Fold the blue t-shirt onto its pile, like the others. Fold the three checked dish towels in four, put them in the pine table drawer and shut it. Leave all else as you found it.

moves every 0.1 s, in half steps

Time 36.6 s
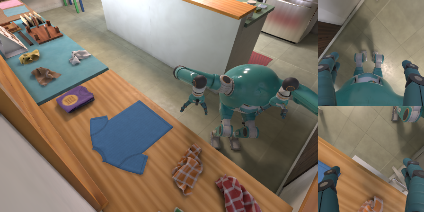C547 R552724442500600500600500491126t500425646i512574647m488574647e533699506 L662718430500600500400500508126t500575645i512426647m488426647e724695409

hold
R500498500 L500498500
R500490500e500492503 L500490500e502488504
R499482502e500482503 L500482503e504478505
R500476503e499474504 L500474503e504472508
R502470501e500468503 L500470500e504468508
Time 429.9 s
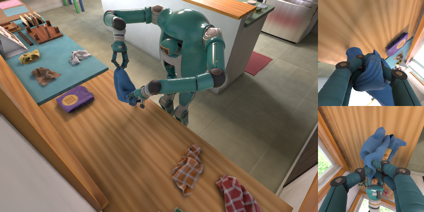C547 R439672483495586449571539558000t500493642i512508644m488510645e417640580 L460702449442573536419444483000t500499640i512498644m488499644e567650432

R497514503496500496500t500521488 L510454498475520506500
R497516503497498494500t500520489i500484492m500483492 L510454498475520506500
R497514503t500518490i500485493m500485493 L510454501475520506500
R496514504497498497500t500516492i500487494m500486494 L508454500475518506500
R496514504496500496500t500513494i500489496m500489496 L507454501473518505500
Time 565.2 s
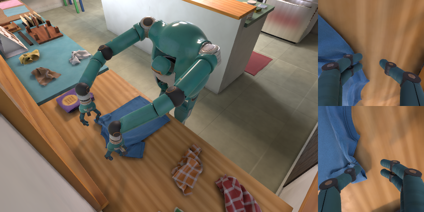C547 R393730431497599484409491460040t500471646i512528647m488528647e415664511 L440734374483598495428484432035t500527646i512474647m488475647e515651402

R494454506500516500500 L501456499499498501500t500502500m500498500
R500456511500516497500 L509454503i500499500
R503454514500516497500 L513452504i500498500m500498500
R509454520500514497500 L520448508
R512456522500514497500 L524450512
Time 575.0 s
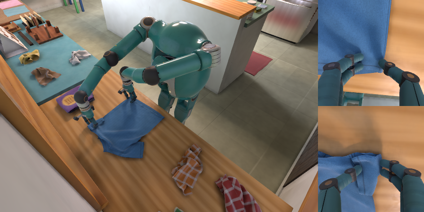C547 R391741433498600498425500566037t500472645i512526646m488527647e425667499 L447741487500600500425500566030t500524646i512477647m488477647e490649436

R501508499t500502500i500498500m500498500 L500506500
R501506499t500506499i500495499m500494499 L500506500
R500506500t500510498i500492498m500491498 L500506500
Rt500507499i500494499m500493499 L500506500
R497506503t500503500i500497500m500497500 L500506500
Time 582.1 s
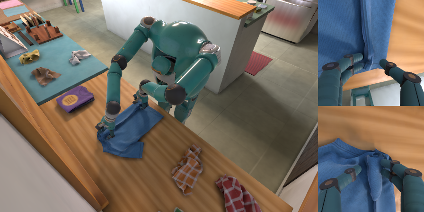C547 R416736411463593495429475567040t500471646i512528646m488528647e440665486 L465738471477594525429466562034t500526646i512475647m488475647e516648402

R522502483490498490500 L521502481486500486500
R527502481488498489500 L525502477486500486500
R527502481488496489500 L526502475487500488500e492478506
R524500484490496490500 L528504474487500488500
R525498485491498489500 L528500471486500489500
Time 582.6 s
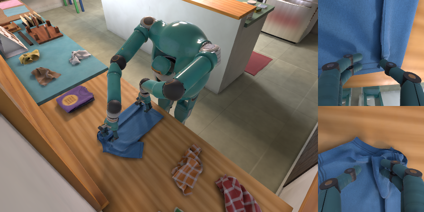C547 R423736406471595485426488566040t500471646i512528646m488528647e438666487 L472739465487598514426481565035t500527646i512475647m488474647e514642403

R524488487491498489500 L526490467488498489500
R525478491493498487500 L526480464491498492500
R524468498493498487500 L528470460493500493500
R521462504493498487500t500501500 L527464454493502493500
R519464510498498490500i500499500m500499500 L523464450496500496500
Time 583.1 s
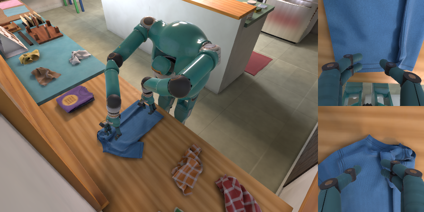C547 R430729405483596478424502565040t500471646i512528646m488528647e433665491 L480731453495600505425493566035t500527646i512475647m488474647e519634400

R514466514506500494500i500499500 L522468446497500497500e542462479
R512466517507500496500t500505499i500497500m500497500 L520472439497500497500e545462479
R510468521507500496500t500501500i500501500m500499500 L517472436497500497500
R506468525508500497500t500505499i500497500m500497500 L514472430497500497500
R505466530508500497500t500501500i500501500m500499500e486490512 L510472423496500496500
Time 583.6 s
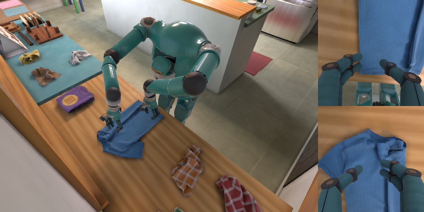C547 R433720410486598484424500565033t500475645i512526646m488525647e429661493 L485724435497600503425496566035t500527646i512475647m488474647e533625394

R502468535507500496500t500503499i500497499m500497499 L507474418
R498470540507500496500t500499500i500501500m500499500 L504474412497500497500
R495470545508500497500i500498500 L502474408497500497500
R495472545508500497500 L501476412497500497500
R495482528 L500486445
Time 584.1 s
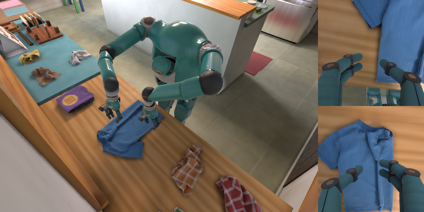C547 R432712422489599490424498565032t500475645i512524646m488524646e422658499 L486717412499600501425499566035t500527646i512474647m488474647e546621390

R499494510 L500496480
R500500500501500499500
R500500500
R506500503 L497500497
R533502521501500499500 L484500473
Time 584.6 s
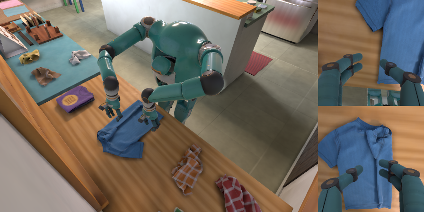C547 R434712423490599491424499566032t500475645i512524646m488524646e421658500 L486717410500600500425499566035t500527646i512474647m488474647e547621390

R564504540504500496500i500501500 L468502450
R577508547504500496500t500503500i500498500m500497500 L462504441
R579512542504500496500t500499500i500501500m500500501 L462506444e475512503
R577514541506502494500t500504499i500497499m500496499 L464508448
R574518538506502494500t500499501i500500501m500501500 L464508454497500500500
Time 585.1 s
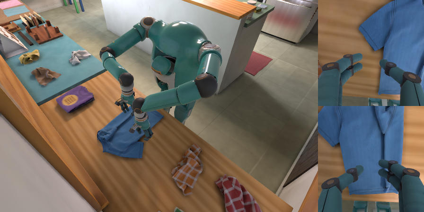C547 R455715434494600494425499566029t500477645i512523646m488522646e421662502 L476718395500600501425500566035t500527646i512474647m488474647e542625390

R571520535506500494500t500499501i500500501 L465512458
R567522531506500494500t500499501m500501501e518528493 L467512460
R566524527506500494500e521530490 L470514465
R564524526504500496500e521528490 L471516469
R561528523504500496500 L474520472
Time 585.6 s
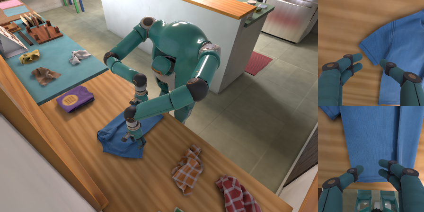C547 R471720442498600498425500566030t500476646i512523647m488523647e425669500 L468722387500600500425500566035t500527646i512474647m488474647e535631392

R557528519504500496500 L475518476
R556532517 L477522481
R555536514501500499500 L477532483
R554542510 L476542491
R551548507 L477550495
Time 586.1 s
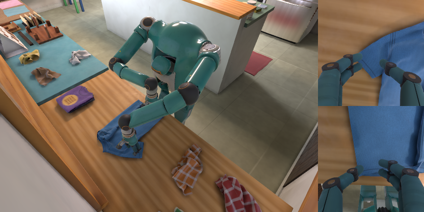C547 R488731446500600500425500566030t500476646i512523647m488523647e433676497 L461731382500600500425500566035t500527646i512474647m488474647e528639394

R548554505 L476554499
R542552502 L479554502
R527532501 L487536502
R508510500
hold
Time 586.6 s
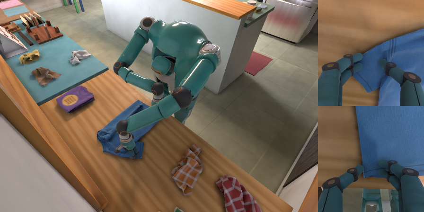C547 R495740447500600500425500566030t500476646i512523647m488523647e439681495 L458740381500600500425500566035t500527646i512474647m488474647e522648398

hold
hold
hold
R497502503 L500502503
R494504506 L501506504
R493506507 L503508506
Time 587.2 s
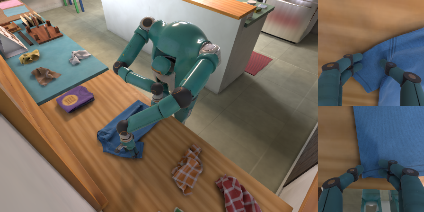C547 R494741447500600500425500566030t500476646i512523647m488523647e438682495 L458741382500600500425500566035t500527646i512474647m488474647e522648397

R493506504501500499500 L503506506
R494504503
hold
L500500500
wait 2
R500502500 L500504500
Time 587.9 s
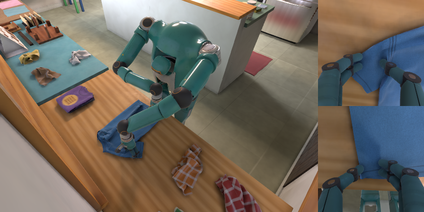C547 R493741448501600501425500566030t500476646i512523647m488523647e437682496 L458741383500600500425500566035t500527646i512475647m488474647e522648397

R500504500 L500506500
R501506501 L500508500
R500506500 L500508500
R500506500 L499508501
R500506500 L499508501
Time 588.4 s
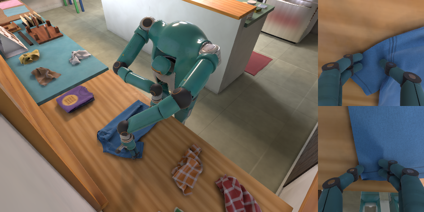C547 R494743448500600501425500566030t500476646i512523647m488523647e438683497 L458743383500600500424500566035t500526646i512475647m488474647e522649398

R500506500
R500506500t500501499i500499499m500498499 Lt500499500i500501500
Rt500506498i500496499m500495498 L499508501t500493499i500505499m500505499
R497506500t500511496i500492498m500491497 L497508503t500486496i500511497m500511497
R496504501t500519493i500485496m500485495 L497508503t500477491i500518494m500518494
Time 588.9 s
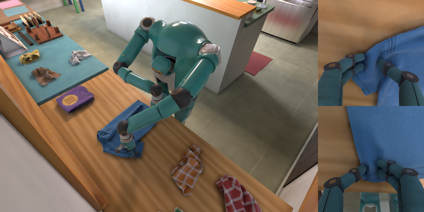C547 R493743448500600501425500566016t500484643i512518645m488517645e438683497 L457743383500600500425500566018t500517643i512482645m488481644e521650398

Rt500525488i500480493m500480492 L497506503t500474488i500522492m500522493
R497502500t500521489i500482493m500482493 L497502503m500517495
R496502501t500514494i500487496m500487496 L497500503t500491497i500510498m500510498
R497502503t500511496i500490497m500488497 L497502503t500493499i500508499m500507499
R497502503t500513494i500488496m500487495 L496506504t500491497i500509498m500508498
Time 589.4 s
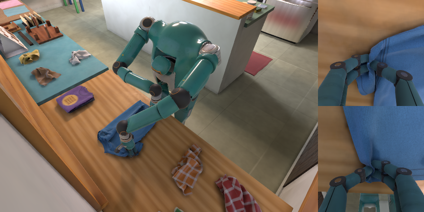C547 R492744449500600501425500566000t500494640i512508643m488508644e437683498 L457744384500600500425500566000t500506640i512491644m488491643e521650398

R497504503m500487495 L496508504t500491497
R497506503t500515492i500487494m500486494 L496508504t500490496i500511496m500510497
R496506504 L496508504
R496506504t500517491i500486494m500484493 L494508506t500487493i500514494m500513495
R494506503500500500500t500518490i500485493 L496508507t500482490i500518492m500517493
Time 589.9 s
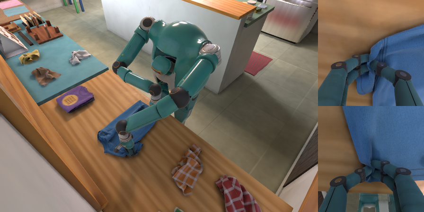C547 R492744449501600500425500566000t500494641i512507644m488507644e436683498 L456744384500600500424500566000t500505641i512491645m488492644e520651399

R494506503t500519490m500483493 L496508507t500481489i500518491
R493506504t500519489i500484493m500483492 L494508506i500518491m500517492
L494508506i500519491
R494506503i500484492 L497506506m500518492
Rt500520489
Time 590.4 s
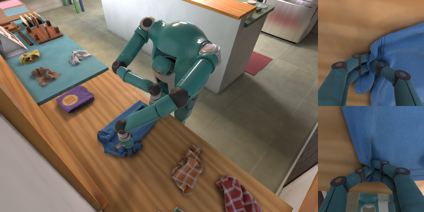C547 R492744450501600500425501566000t500494641i512507644m488507644e435683499 L455743385500600500424500566000t500505641i512492645m488492644e519651400

Lt500481488
hold
Ri500484492m500482491
Rt500520488
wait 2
R496498501499500499500 L499492501499502499500
R494490503496500496500 L497478503496502499500
R497484503493500496500i500483492 L493470504494500500500t500480488
R497482503494500497500 L493470507494500500500
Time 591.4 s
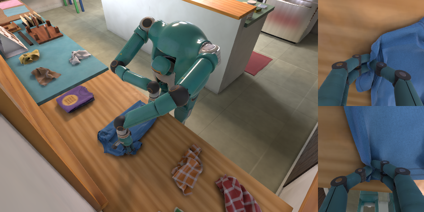C547 R491741450503600496425505566000t500494641i512507644m488507644e433683501 L454739386500600496425503566000t500505642i512492645m488492644e519647399

R499486504496500496500 L490474510496500499500
R496488504494500494500 L487476510496500499500
R494490506490500490500 L482476516493500499500i500519490
R493490507487500488500 L475476520487500499500m500518491
R487492510486500486500 L469478529484500499500
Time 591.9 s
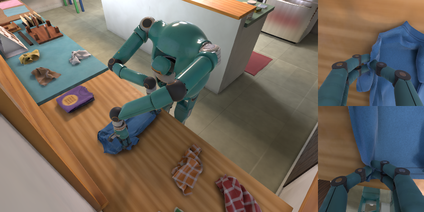C547 R490738451510599489425514565000t500494642i512507644m488507644e428683506 L450732389501599490425508566000t500505642i512492645m488492644e516642402

R486492512486500486500 L464480532486500500500
R488494513486500486500 L460484536487500499500
R486498512486500486500 L460490536486500497500
R486500512488500486500 L460498536483500498500
R486502512488500486500 L461508535482500496500
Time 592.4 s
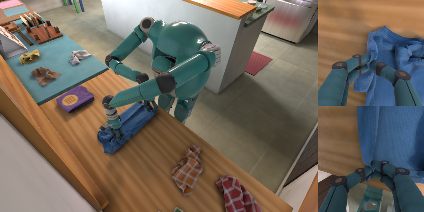C547 R486737455523594476429534562000t500494642i512507644m488507644e421686520 L438729399503597474425519564000t500505642i512492645m488492644e505640412

R487506510487500488500 L460518536480500495500
R486508512487500488500 L460524536480500495500
R485510513487500488500 L460532536479500493500
R488510513488500489500t500521488 L461534535480500495500
R492506509 L475524523
